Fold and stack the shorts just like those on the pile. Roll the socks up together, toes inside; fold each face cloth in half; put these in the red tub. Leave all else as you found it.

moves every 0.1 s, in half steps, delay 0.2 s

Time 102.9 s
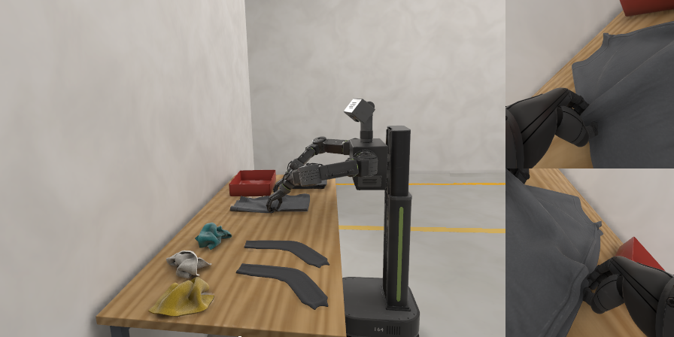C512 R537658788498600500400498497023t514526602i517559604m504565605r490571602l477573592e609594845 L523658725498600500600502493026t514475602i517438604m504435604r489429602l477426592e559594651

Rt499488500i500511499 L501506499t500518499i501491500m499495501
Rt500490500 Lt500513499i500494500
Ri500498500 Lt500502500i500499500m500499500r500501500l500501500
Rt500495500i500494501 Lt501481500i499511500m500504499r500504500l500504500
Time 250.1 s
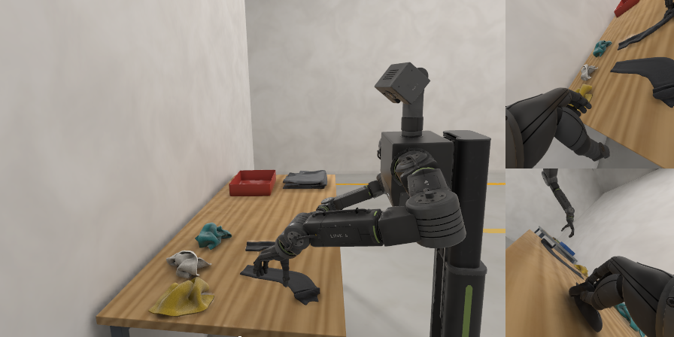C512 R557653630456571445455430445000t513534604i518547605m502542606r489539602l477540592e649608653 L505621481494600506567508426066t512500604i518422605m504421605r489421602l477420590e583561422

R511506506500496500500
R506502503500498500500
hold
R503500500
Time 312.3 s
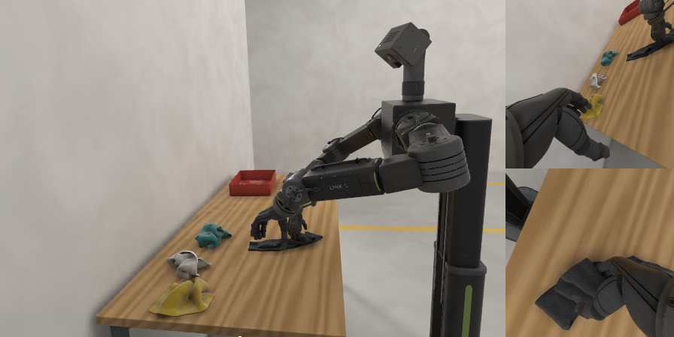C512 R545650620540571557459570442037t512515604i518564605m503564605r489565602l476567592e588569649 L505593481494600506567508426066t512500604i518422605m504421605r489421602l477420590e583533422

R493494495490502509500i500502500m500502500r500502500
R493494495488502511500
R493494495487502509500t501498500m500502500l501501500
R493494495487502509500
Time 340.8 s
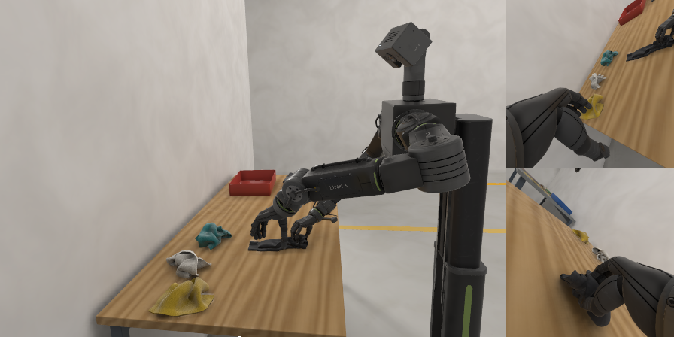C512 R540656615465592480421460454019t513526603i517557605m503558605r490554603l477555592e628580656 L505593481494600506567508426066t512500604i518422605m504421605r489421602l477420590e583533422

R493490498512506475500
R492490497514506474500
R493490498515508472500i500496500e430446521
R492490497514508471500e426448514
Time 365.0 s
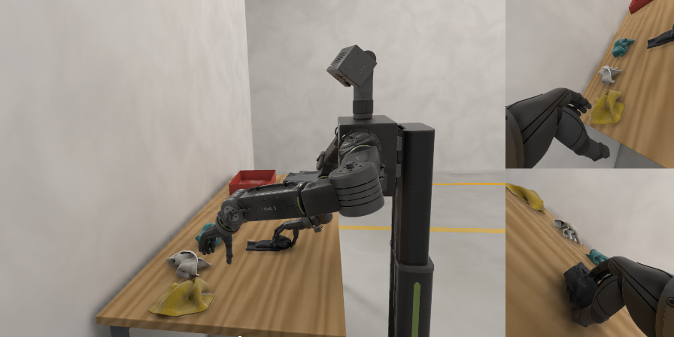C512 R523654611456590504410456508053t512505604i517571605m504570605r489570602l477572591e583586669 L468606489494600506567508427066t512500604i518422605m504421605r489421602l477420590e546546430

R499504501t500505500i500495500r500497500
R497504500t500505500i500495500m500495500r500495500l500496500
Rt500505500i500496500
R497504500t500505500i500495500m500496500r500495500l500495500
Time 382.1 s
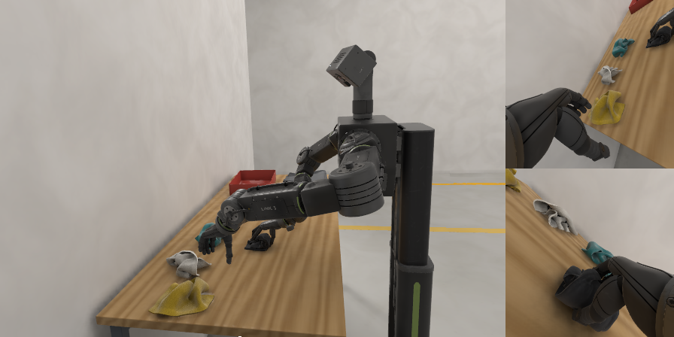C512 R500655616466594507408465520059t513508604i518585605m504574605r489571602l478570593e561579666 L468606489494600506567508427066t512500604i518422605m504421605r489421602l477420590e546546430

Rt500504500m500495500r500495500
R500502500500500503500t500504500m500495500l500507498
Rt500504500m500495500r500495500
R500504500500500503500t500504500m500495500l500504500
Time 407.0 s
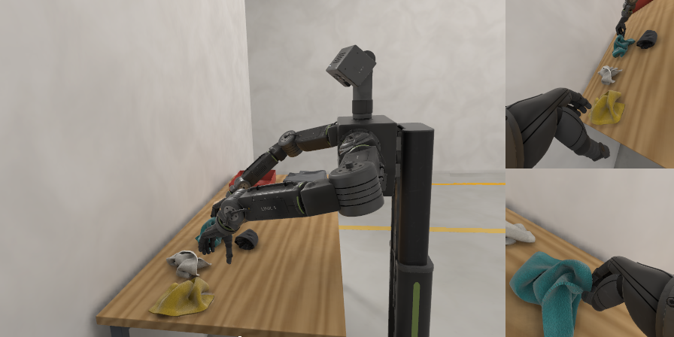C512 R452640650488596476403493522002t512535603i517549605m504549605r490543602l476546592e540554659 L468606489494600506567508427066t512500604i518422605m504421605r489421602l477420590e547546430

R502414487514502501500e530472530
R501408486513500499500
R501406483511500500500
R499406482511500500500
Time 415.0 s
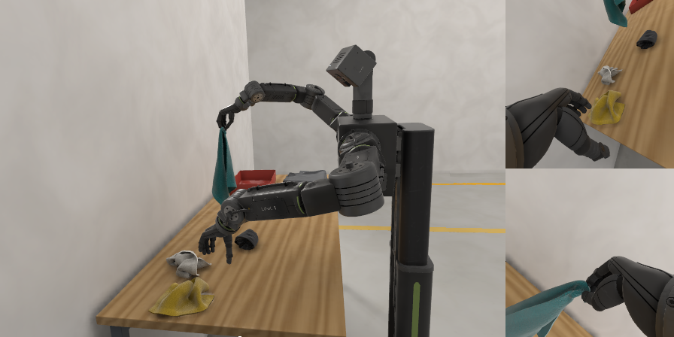C512 R467536643476596514405474519002t512535603i517549605m504549605r490543602l476546592e566509669 L468606489494600506567508427066t512500604i518422605m504421605r489421602l477420590e547546430

hold
hold
hold
hold
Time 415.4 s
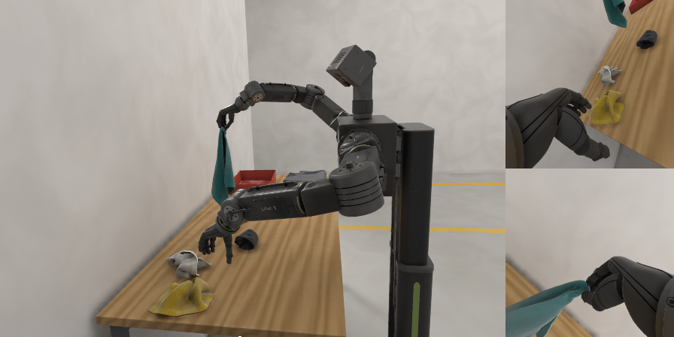C512 R467536643476596514405474519002t512535603i517549605m504549605r490543602l476546592e566509669 L468606489494600506567508427066t512500604i518422605m504421605r489421602l477420590e547546430

hold
hold
hold
hold
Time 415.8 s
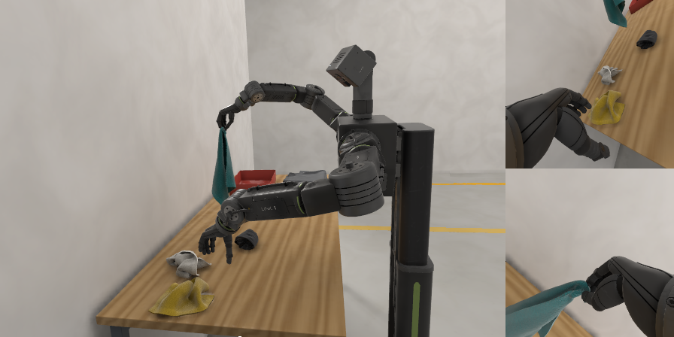C512 R467536643476596514405474519002t512535603i517549605m504549605r490543602l476546592e566509669 L468606489494600506567508427066t512500604i518422605m504421605r489421602l477420590e547546430

hold
hold
hold
hold
hold
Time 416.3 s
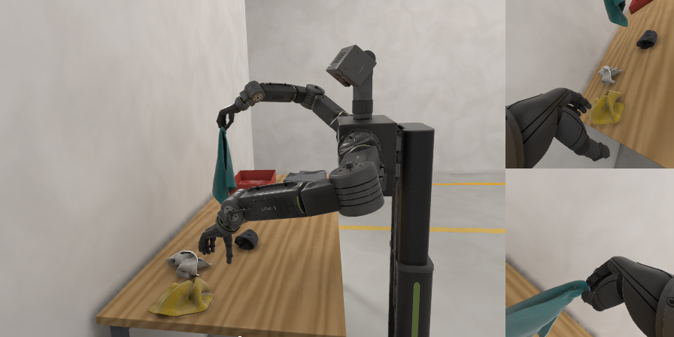C512 R467536643476596514405474519002t512535603i517549605m504549605r490543602l476546592e566509669 L468606489494600506567508427066t512500604i518422605m504421605r489421602l477420590e547546430

hold
hold
hold
hold
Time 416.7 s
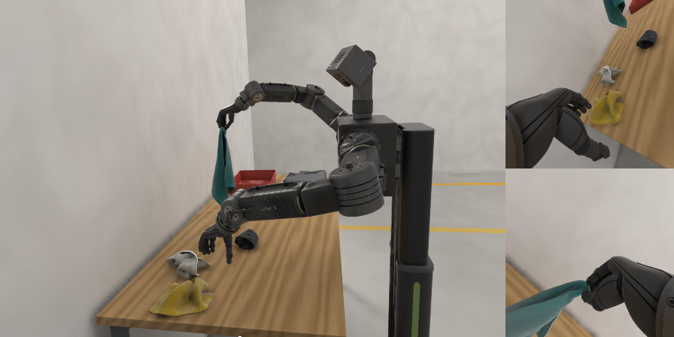C512 R467536643476596514405474519002t512535603i517549605m504549605r490543602l476546592e566509669 L468606489494600506567508427066t512500604i518422605m504421605r489421602l477420590e547546430

hold
hold
hold
hold
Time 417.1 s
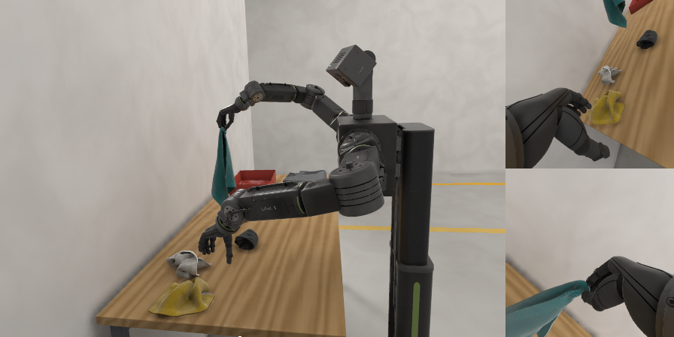C512 R467536643476596514405474519002t512535603i517549605m504549605r490543602l476546592e566509669 L468606489494600506567508427066t512500604i518422605m504421605r489421602l477420590e547546430

hold
hold
hold
L503498503
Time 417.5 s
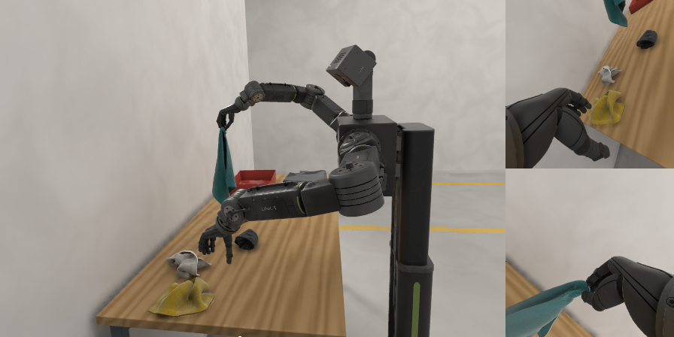C512 R467536643476596514405474519002t512535603i517549605m504549605r490543602l476546592e566509669 L468606489494600506567508427066t512500604i518422605m504421605r489421602l477420590e547546430

L501496510503498497500
L499492520507496493500
L496486534512494489500
L492482548518492487500r500501500
L490476563523490481500
L490474575528488477500t500499500i500501500m500501500l500501501
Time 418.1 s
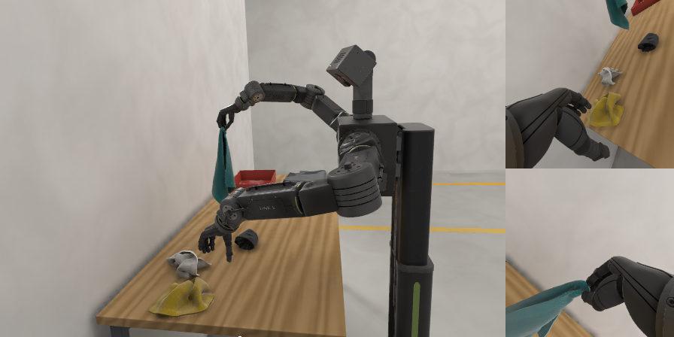C512 R467536643476596514405474519002t512535603i517549605m504549605r490543602l476546592e566509669 L468605492498599510569509428066t512500604i518422605m504421605r489421602l477420590e544547431

L490472583531486474500
L491474587532486473500l500502501
L491474590532486473500l500501500
L493476590532486473500m500501500
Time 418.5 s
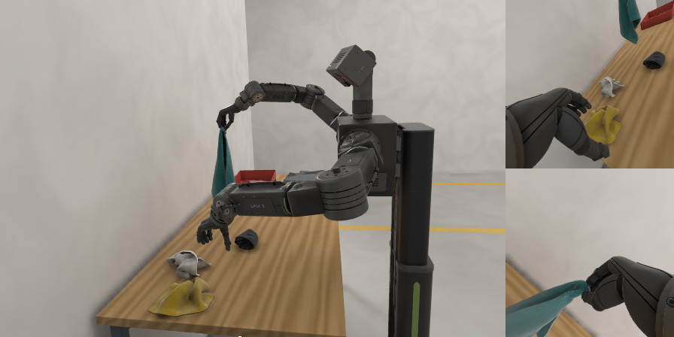C512 R467536643476596514405474519002t512535603i517549605m504549605r490543602l476546592e566509669 L466601504508597524575510434064t512499604i518422605m504422605r490422602l477421590e537550434

L492476592532484473500
L495478592531484474500t500499500i500501500r500501500
L495480595532484473500
L496482593532486473500
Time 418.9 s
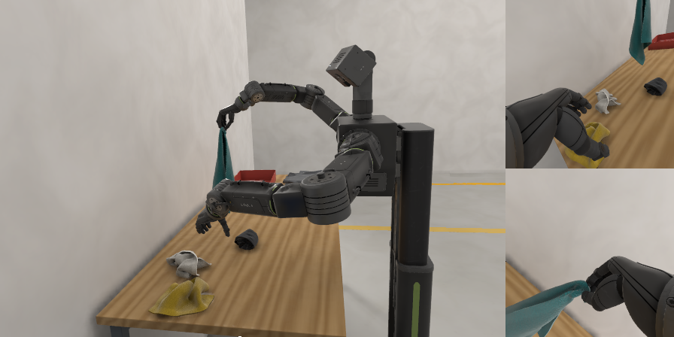C512 R467536643476596514405474519002t512535603i517549605m504549605r490543602l476546592e566509669 L465597519520589542581509442064t512499604i518422605m504423605r490422602l477421590e530553438

L496484593532486473500
L498486595531486474500
L499486596532484476500
R503498500 L500488598533484477500
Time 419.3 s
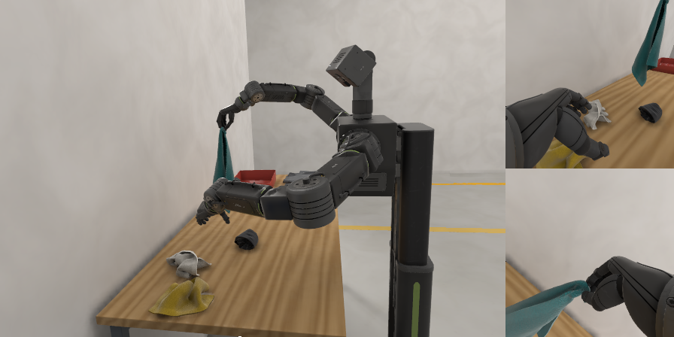C512 R467536643476596514405474519002t512535603i517549605m504549605r490543602l476546592e567509669 L464594534528577558586506450063t513498604i518423605m504423605r490423602l477421590e523557444

L502490599533486480500
L501492602535486482500e460528551
L503492603535486484500e460526554
L503492603534486487500e461524555
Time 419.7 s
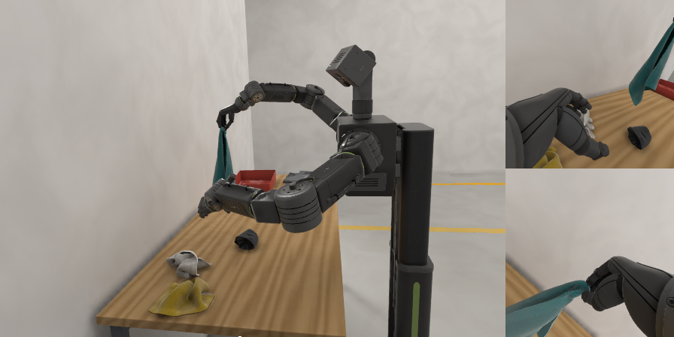C512 R467536643476596514405474519002t512535603i517549605m504549605r490543602l476546592e567509669 L463592550532561572591503458063t513498604i518423605m504423605r490423602l477421590e517562451

L506492604533486489500e461520558
L506494604533486489500e459516562
L507494605534488487500e465532568
L511494607534488487500e483572576
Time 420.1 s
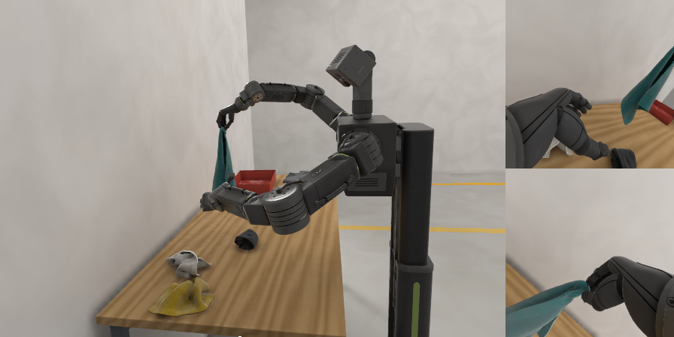C512 R467536643476596514405474519002t512535603i517549605m504549605r490543602l476546592e567509669 L463590566530545584594503465063t513498604i518423605m504423605r490423602l477421590e511565459

L511494607534488487500e504610586
L510496602533488489500e520630596
L506498592530486489500e530624597
L505502579526486490500
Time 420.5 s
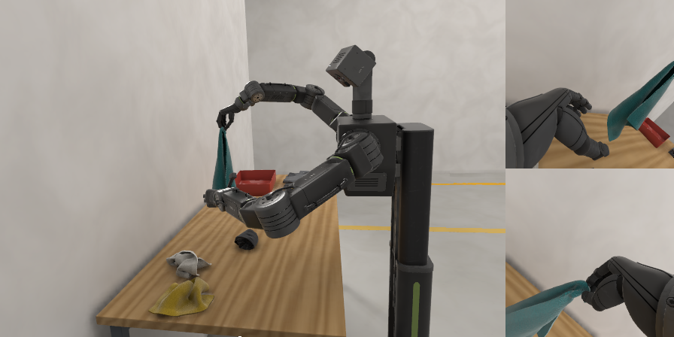C512 R467536643476596514405474519002t512535603i517549605m504549605r490543602l476546592e567509669 L465589584528527592596502471063t513498604i518423605m504423605r490423602l477421590e509578472

L504502564522488491500
L505502547516492494500
L503500530510494496500
hold
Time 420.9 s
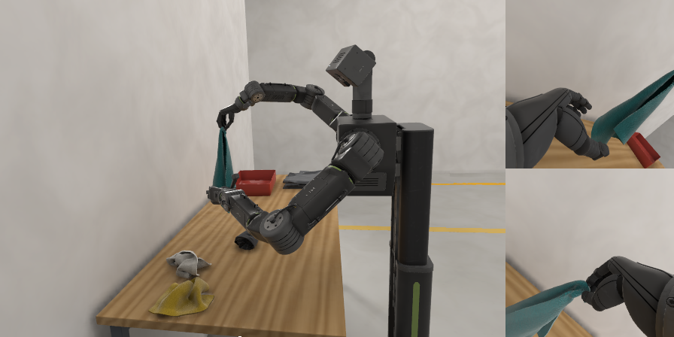C512 R467536644476596514405474519002t512535603i517549605m504549605r490543602l476546592e567509669 L465589597523512597597501477063t513498604i518423605m504423605r490423602l477421590e514592485

hold
hold
hold
hold
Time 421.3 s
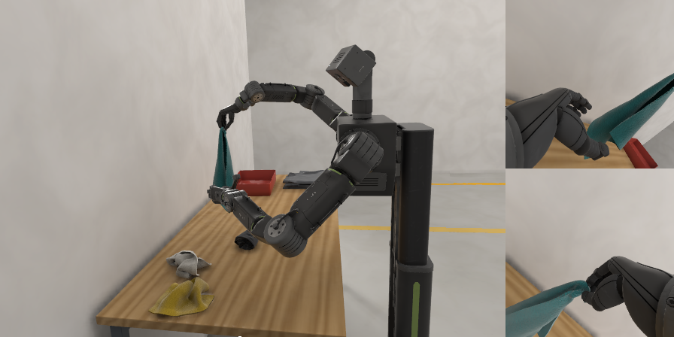C512 R467536644476596514405474519002t512535603i517549605m504549605r490543602l476546592e567509669 L465589600521509597598500479063t513498604i518423605m504423605r490423602l477421590e515594487

hold
L503498494
hold
hold
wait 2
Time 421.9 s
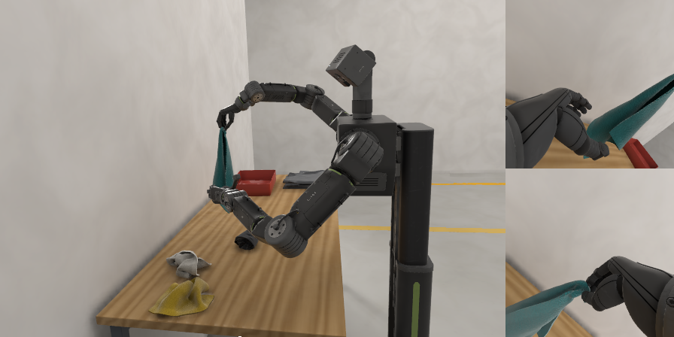C512 R467536644476596514405474519002t512535603i517549605m504549605r490543602l476546592e567509669 L465589599521509597598500479063t513498604i518423605m504423605r490423602l477421590e516594487

R503498497500496500500 L504498499m500501500l500501501
R503498497500494500500 L506498500t500499500i500501500r500501500l500500501
R503498497500490500500 L508498503500498500500l500501501
R503498497500486500500 L511500506
R501498499500480500500 L514500509
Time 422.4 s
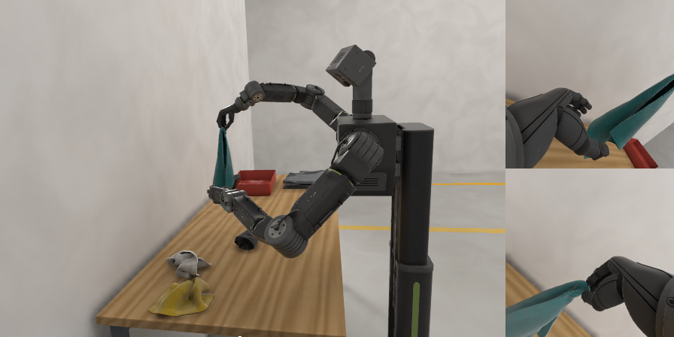C512 R467536644476596513405474517002t512535603i517549605m504549605r490543602l476546592e567510670 L465589599521509597598500479062t513498604i518424605m504424605r490423602l477421590e516595487

R503498500500478500500 L514500509500496500500m500501500r500501500
R503498500500476500500 L515500511
R504498499500474500500 L516498512503494500500t500499500i500501500l500501500
R503498497500474500500 L516500512
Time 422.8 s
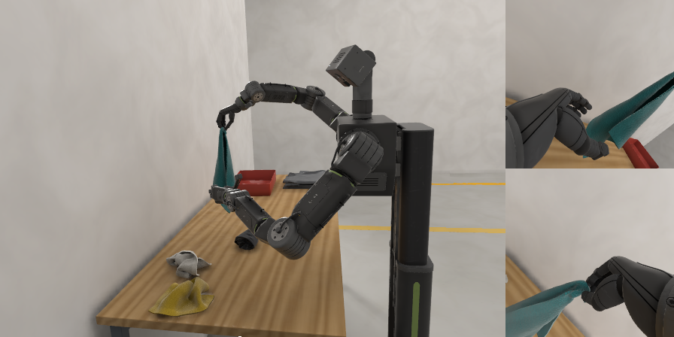C512 R467536644475596511404475507002t512535603i517549605m504549605r490543602l476546592e568512671 L467589601520509598598500480061t513497604i518424605m504424605r490424602l477422591e519598490

R503498497499474501500 L516500512501496499500
R501498499499474501500l500499500 L515500511500496500500l500501501
R501498499500474500500e504508504 L517500509500496500500t500499500i500501500m500501500r500501500l500502501
R501498499501476501500 L517500509500496500500
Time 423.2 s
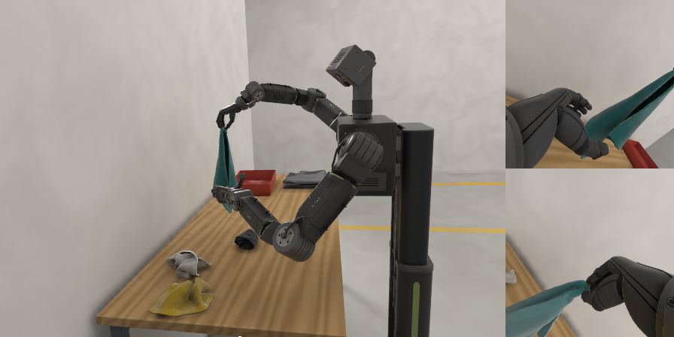C512 R467536643474596507404475494001t513535603i517549605m504549605r490543602l476546592e569514672 L469589603517509598598500483060t513497604i518425605m504424605r490424602l477423591e522602493

R503498497501476501500 L515498511500496500500l499500500
R503498497500476500500 L515500511500494500500l500499500
R503498497500474500500 L515500511t500499500m500501500r500501500
R501498499500474500500 L515500511500494500500
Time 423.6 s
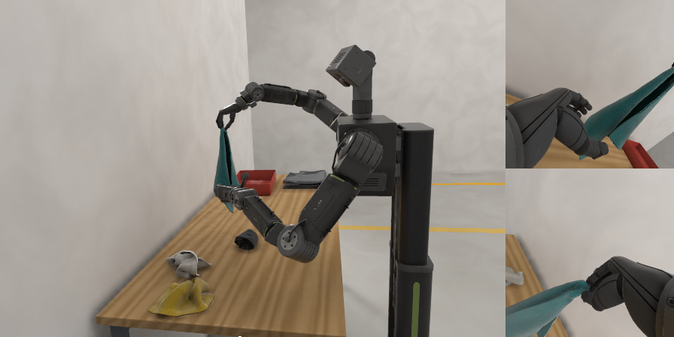C512 R467536643473596504405474481001t513535603i517549605m504549605r490543602l476545592e570516673 L471589605515509598599500485058t513496604i518426605m504425605r490425602l477425592e526606497

R501498499500474500500 L516498512i500501500
R503498497499474501500 L516500512500496500500
R503496497499474501500 L515500511501496501500t500499500m500501500l500501500
R502498496500474500500 L517500509501496501500
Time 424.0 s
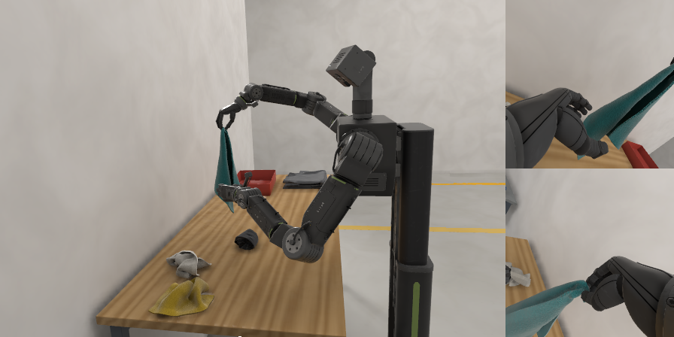C512 R467536644473596500409475468001t513535603i517549605m504548605r490543602l476545592e569518674 L473589607513509599599500487057t513496604i518426605m504426605r490426602l477424591e530608500

R502498496500476500500 L517500509501496499500i500501500r500501500
R502498496500476500500 L515498511501496499500
R501498499500474500500 L515500511500496500500t500499500
R503498497500474500500 L516500512500496500500
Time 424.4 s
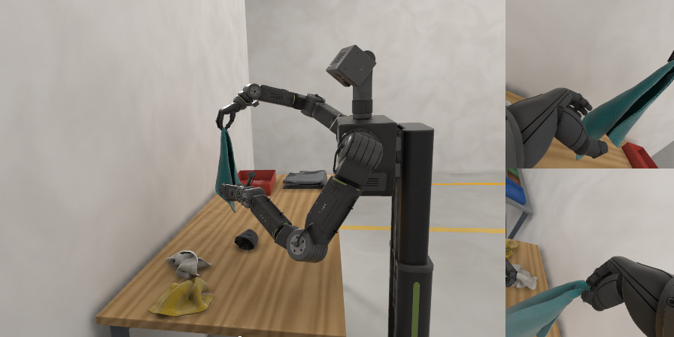C512 R467536643473596496414474455001t513535603i517549605m504548605r490543602l476545592e567520674 L475590609511509599599500489056t513495604i518427605m504427605r490426602l477425591e533611504

R503498497500474500500 L516500512500494500500m500501500r500501500l500501500
R502498496500474500500 L518500511
R502496496501474501500e482500492 L515500511500496500500t500499500i500501500
R501498499501474501500 L515500511500496500500
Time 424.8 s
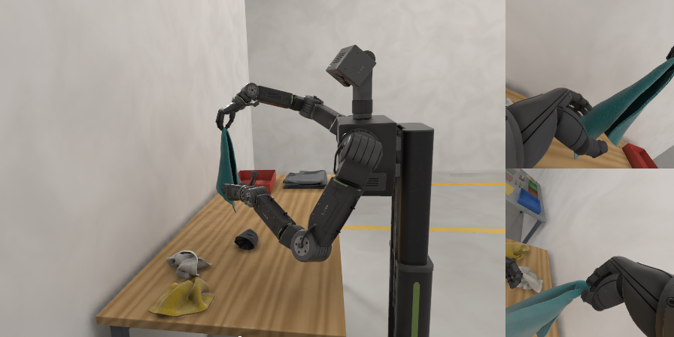C512 R467536643474596492421474444001t514535603i517549605m504548605r490543602l476545592e565522674 L477590611508509599600500492055t513494604i518427605m504427605r490427602l477426591e537612508

R501496499501476501500 L515500511500496500500
R503498497500478500500 L514498509501496501500
R502498496499480501500 L514500509
R502498496500484500500 L511500506500496500500
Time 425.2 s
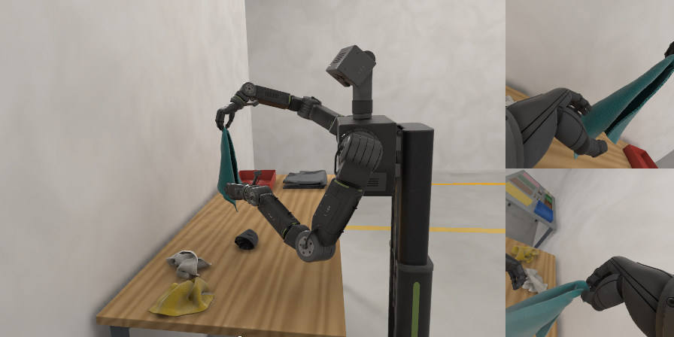C512 R467536643475596489430474433001t514535603i517549605m504548605r490543602l476545592e563522673 L479590613506509599600499494053t513494604i518428605m504428605r490427602l477426591e541614511

R500498497500488500500
R502498496500492500500 L506498500
hold
hold
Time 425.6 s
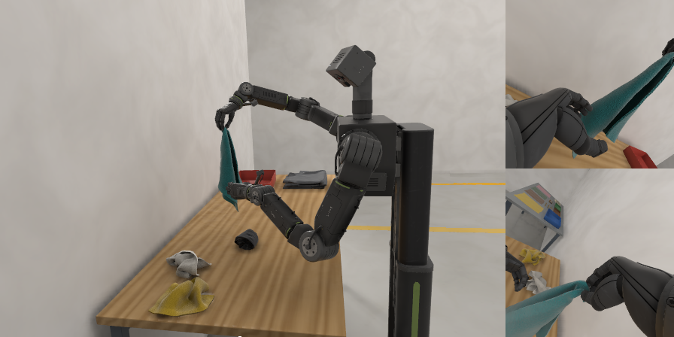C512 R467536643476596487436474428001t514535603i517549605m504548605r490543602l476545592e561522672 L481590615504509600600500496053t513494604i518428605m504428605r490427602l477426591e543615513

hold
R503498497
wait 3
R503498494
R502498493
hold
hold
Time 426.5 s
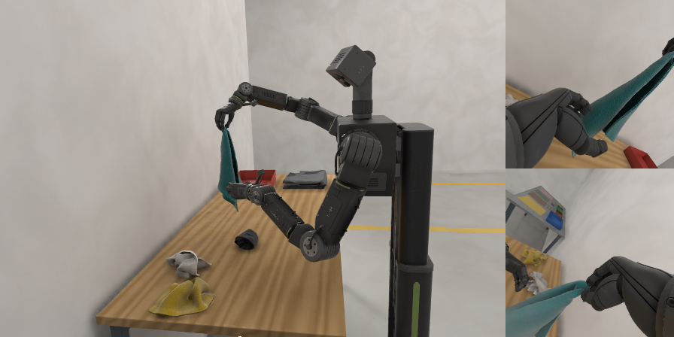C512 R467536643476596486437474427001t514535603i517549605m504548605r490543602l476545592e561523672 L481590615504509600600499496053t513494604i518428605m504428605r490427602l477426591e543615513

hold
hold
hold
hold
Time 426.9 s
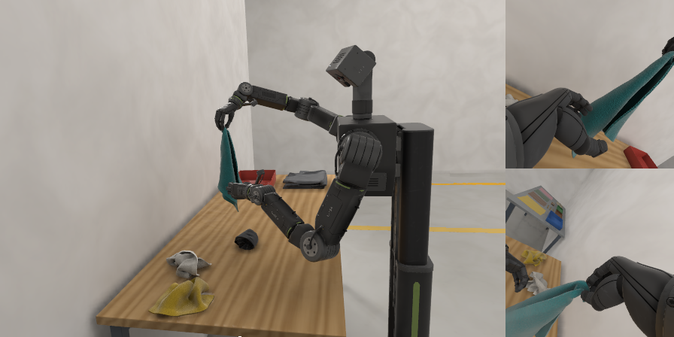C512 R467536643476596486437474427001t514535603i517549605m504548605r490543602l476545592e561522672 L481590615504509600600500496053t513494604i518428605m504428605r490427602l477426591e543615513

hold
hold
hold
hold
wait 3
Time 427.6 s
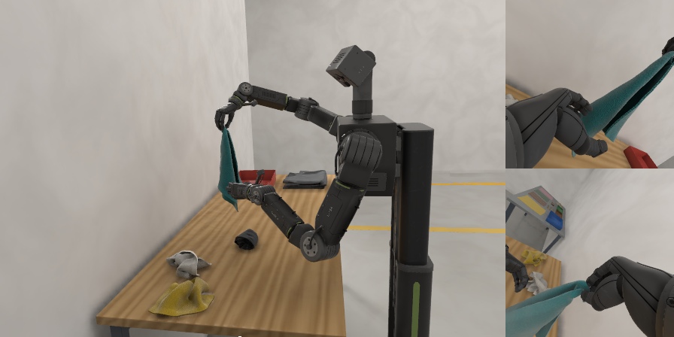C512 R467536643476596486437474427001t514535603i517549605m504548605r490543602l476545592e561523672 L481590615504509600600500496053t513494604i518428605m504428605r490427602l477426591e543615513

hold
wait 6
L504500502
L503500506
L505500512
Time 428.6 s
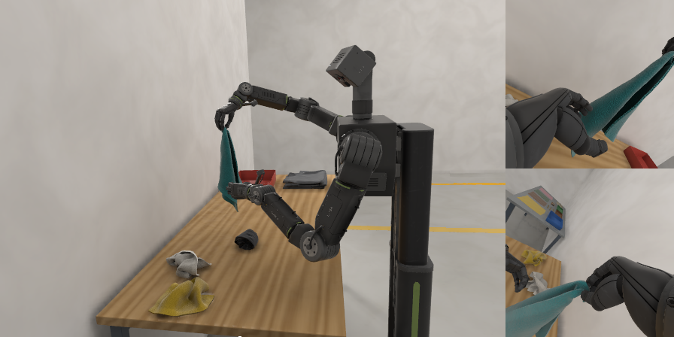C512 R467536643476596486437474427001t514535603i517549605m504548605r490543602l476545592e561523672 L481590615504509600600500496053t513494604i518428605m504428605r490427602l477426591e543615513

L505500517
L506502524e495494518
L507502529e492492521
L507502531e491492522
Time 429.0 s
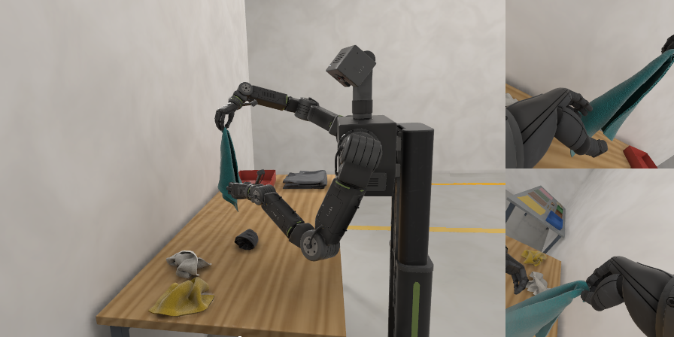C512 R467536643476596486437474427001t514535603i517549605m504548605r490543602l476545592e561522672 L481591617504509600600500496053t513494604i518428605m504428605r490427602l477426591e544614516

L509500533t500498500i500501500r500501500l499501500e492492524
L509498533t500499500m500501500e492490527
L509498533m499500500e493490525
L509498533m500501500e493490525
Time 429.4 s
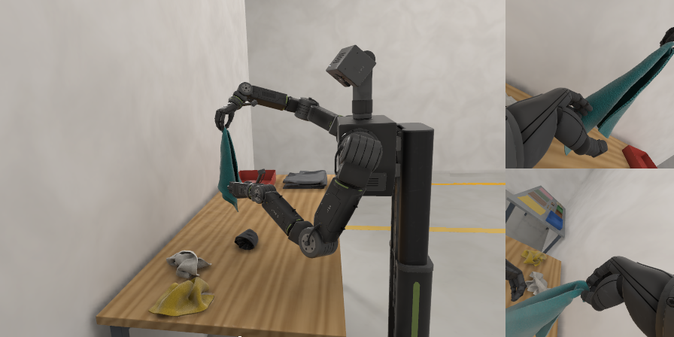C512 R467536643476596486437474427001t514535603i517549605m504548605r490543602l476545592e561522672 L482591623504509600600499496052t513493604i518428605m504428605r490428602l477427591e543613519

L510498532t500499500i500501500r500502500l500501500e493490525
L511498533m500502500r500501500e493490525
L510498532m500501500e489488524
L508498523e473486506
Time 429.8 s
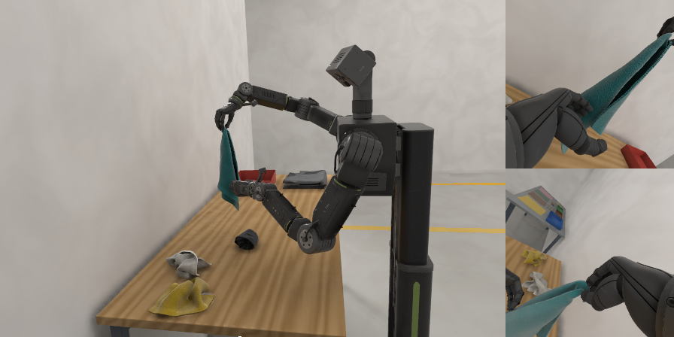C512 R467536643476596486437474427001t514535603i517549605m504548605r490543602l476545592e561522672 L483591628504509600600500496051t513492604i518429605m504428605r490429602l477427591e542612523

Le454482488
Le436476472
Le428470466
L500500497m500501500e426464467
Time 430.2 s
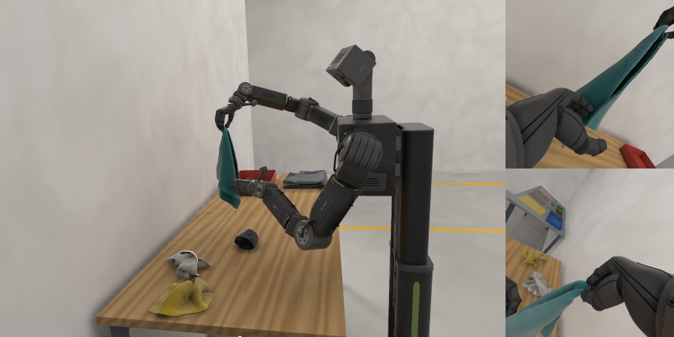C512 R467536643476596486437474427001t514535603i517549605m504548605r490543602l476545592e561522672 L484591632504509600600500496050t513492604i518429605m503429605r490429602l477428591e537610522

L503500506e441466483
L506498516t500499500i500501500r500501500e462472503
L508498523e478480515
L509496524e486484521
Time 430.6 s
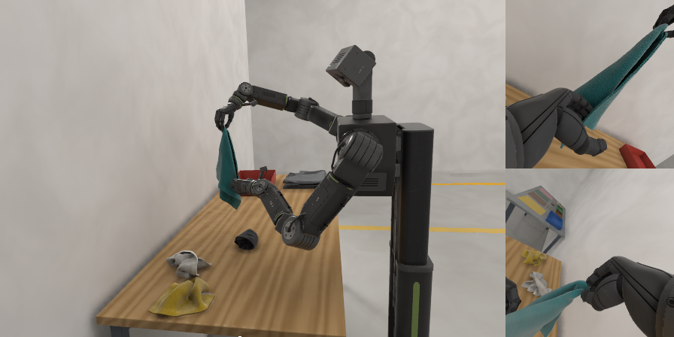C512 R467536643476596486437474427001t514535603i517549605m504548605r490543602l476545592e561522672 L484591633504509600600500496050t513492604i518429605m503430605r490429602l477428591e527605519

L508498520e489486518
L506498516e488488514
Le491490508
hold
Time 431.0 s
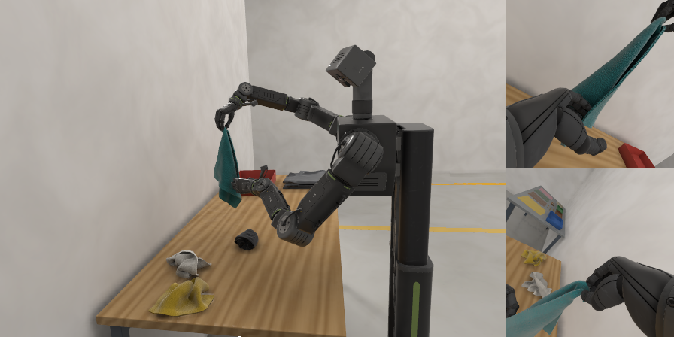C512 R467536643476596486437474427001t514535603i517549605m504548605r490543602l476545592e561522672 L485591637504509600600500496048t513491604i517430605m503430605r490430602l477428591e526603521

hold
hold
hold
hold
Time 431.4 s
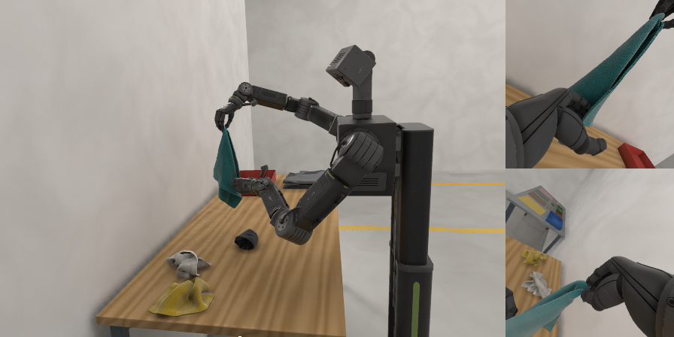C512 R467536643476596486437474427001t514535603i517549605m504548605r490543602l476545592e561522672 L485591638504509600600499496048t513491604i517430605m503430605r490430602l477428591e525602522

hold
hold
hold
hold
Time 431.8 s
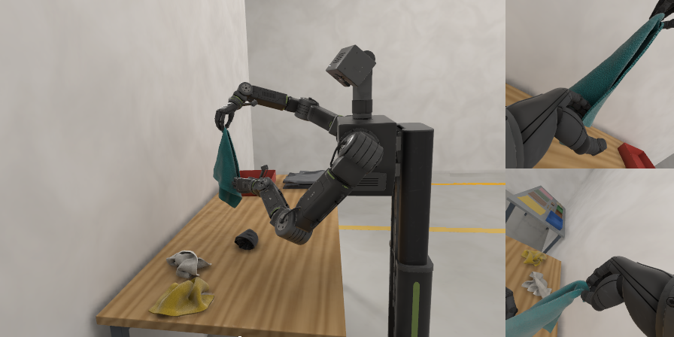C512 R467536643476596486437474427001t514535603i517549605m504548605r490543602l476545592e561522672 L485591638504509600600499496048t513491604i517430605m503430605r490430602l477428591e525602522

L504496499t500499500i500501500m500501500l500501500
L507496502m500501500r500502500l500502500e493492504
L508494503t500494500i500503500r500506500l500506500e487490504
L508494506t500498500i500502500m500502500r500502500l500501500e486486505
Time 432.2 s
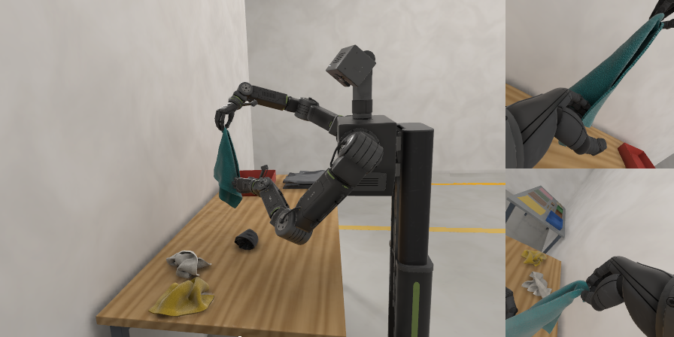C512 R467536643476596486437474427001t514535603i517549605m504548605r490543602l476545592e561522672 L486591638504509600600499496047t513491604i517431605m503431605r490430602l477429591e525602522

L508494506t500495500i500503500r500505500l500505500e486488505
L507494505t500499500m500503500r500501500l500501500e487486504
Lt500497500m500501500r500504500l500504500e490490504
L503496500t500493499i500504500m500502499r500503500l500503500
